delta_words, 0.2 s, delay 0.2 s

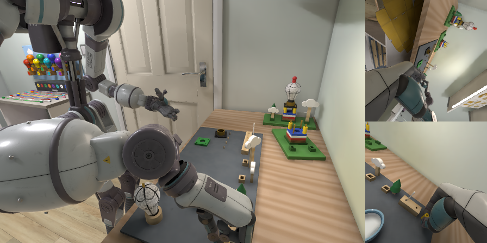R 62 381 254, 4 100 -2, 95 -5 -31, 0, tips 22 42 153, 24 71 155, 9 54 86. L -97 269 869, 10 -62 -77, -60 -66 45, 119, tips 21 14 152, 30 -130 154, 6 -130 154. Base. Camera 415, -3 40 92, 100 7 0

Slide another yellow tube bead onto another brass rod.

R up 13 away 1t501508498i501492498m500500495 Lt500500500 B500500500
